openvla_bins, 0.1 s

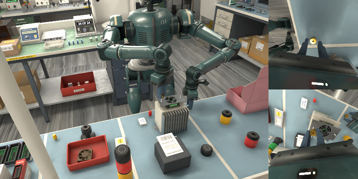R 128 22 936, 5 83 56, 68 -43 59, 21. L 317 88 1147, 6 83 56, 0 56 -83, 33. Base. Camera 756, -5 -83 -55

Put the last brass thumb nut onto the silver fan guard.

128 131 130 128 127 127 0 128 130 130 128 127 128 75 128 128 128
